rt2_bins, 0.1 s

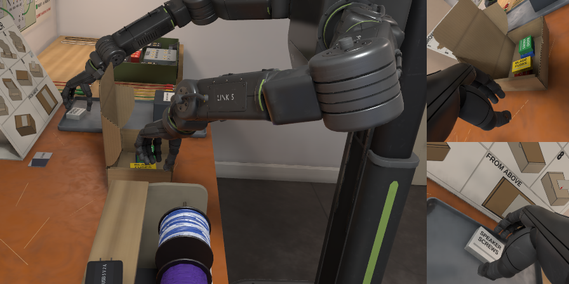R 684 -320 36, 0 0 -100, 98 -19 0, 52, tips 13 7 105, 18 71 106, 3 71 105, -11 72 102, -23 73 91. L 415 191 131, 5 -7 -100, -64 77 -9, 20, tips 12 -23 104, 18 -55 105, 3 -56 105, -11 -56 102, -23 -58 91. Base. Camera 393 1016 563, -8 -90 -42, -99 5 9

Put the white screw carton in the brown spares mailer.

0 128 128 127 128 128 128 91 128 128 128 128 128 128 128 128 128 128 128 128 128 128 128 128 128 128 128 128 128 191 128 128 128 128 128 128 128 128 128 128 128 128 128 128 128 128 128 128
